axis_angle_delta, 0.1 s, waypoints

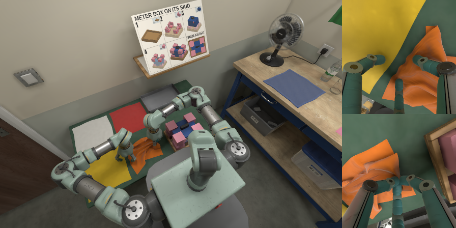R 409 -1 45, 0 0 -100, -86 -50 -1, 0, tips 0 -7 145, 8 4 145, -7 0 144. L 412 198 19, 0 14 -99, 87 -49 -7, 60, tips 0 38 147, 33 -19 147, -33 -19 147. Base. Camera -52 143 993, 51 -29 -81, -49 -87 0

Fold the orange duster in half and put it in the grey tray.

right position: 0.0 0.0 0.1; rotation: -0.70 0.71 -0.03 0.6; gripper: 2.5; thumb: 0.0 2.2 -1.5; index: -2.9 -1.6 -2.5; middle: 2.8 -1.1 -2.3
left position: 0.0 0.0 -0.5; rotation: -0.99 -0.13 0.07 0.5; gripper: 6.0; thumb: 0.0 0.0 0.0; index: 0.0 0.0 0.0; middle: 0.0 0.0 0.0
base: 0.0 0.0 0.0
